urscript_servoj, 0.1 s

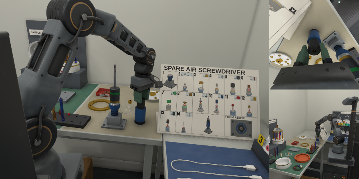R joints 44 22 98 0 61 -88, 395 -318 124, 0 0 -100, -70 71 0, 36. Torso joints 386. Base. Camera -341 -247 447, 93 -5 -36, -4 -100 5
servoj([0.7592, 0.3863, 1.7019, 0.0000, 1.0562, -1.5343])
rq_move(158)
set_torso([0.386])
set_base([0.000, 0.000, 0.0000])

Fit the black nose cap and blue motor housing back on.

servoj([0.7593, 0.3812, 1.6967, 0.0001, 1.0667, -1.5344])
rq_move(200)
set_base([0.000, 0.000, -0.0001])
